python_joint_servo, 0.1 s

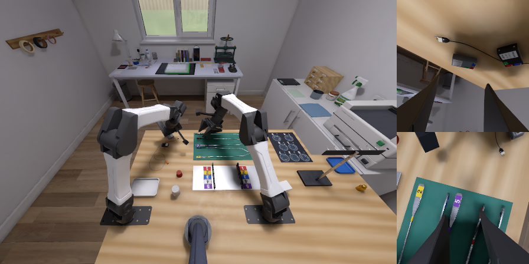R joints 20 53 45 85 60 83, 457 -24 959, -21 45 -87, 90 44 1, 44. L joints 26 26 90 44 123 58, 481 161 927, 50 37 -79, -60 80 -1, 64. Camera -79 -1 1517, 70 -1 -72, -1 -100 0
right.servo_j([0.350, 0.927, 0.787, 1.477, 1.048, 1.450])
right.gripper.move(0.044)
left.servo_j([0.460, 0.451, 1.578, 0.768, 2.155, 1.007])
left.gripper.move(0.064)

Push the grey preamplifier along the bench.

right.servo_j([0.350, 0.927, 0.786, 1.483, 1.048, 1.450])
left.servo_j([0.460, 0.453, 1.577, 0.764, 2.155, 1.001])
